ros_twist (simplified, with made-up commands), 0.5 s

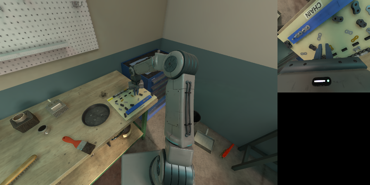R 586 99 65, 0 0 -100, -14 99 0, 10. Base. Camera 5 142 642, 71 -8 -70, -11 -99 0

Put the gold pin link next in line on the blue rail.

twist: {linear: {x: 0.044, y: 0.054, z: -0.015}, angular: {x: -0.01, y: 0.00, z: 0.95}}
gripper: {position: 0.010}
cmd_vel: {linear: {x: 0.000, y: 0.000}, angular: {z: 0.000}}
